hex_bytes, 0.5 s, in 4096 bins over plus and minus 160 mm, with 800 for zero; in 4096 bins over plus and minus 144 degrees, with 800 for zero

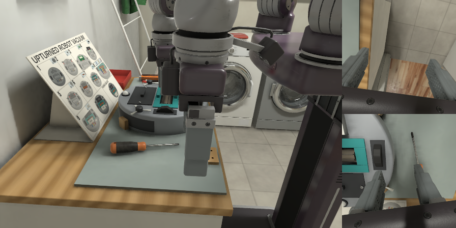R -11 250 656, 1 100 0, 14 0 -99, 48. L 38 196 291, 0 100 0, -4 0 -100, 94. Base. Camera 436, 1 46 89, 100 -3 0

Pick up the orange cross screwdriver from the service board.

4E2A14C8D8017FD7947C8800800800800800800000800800800
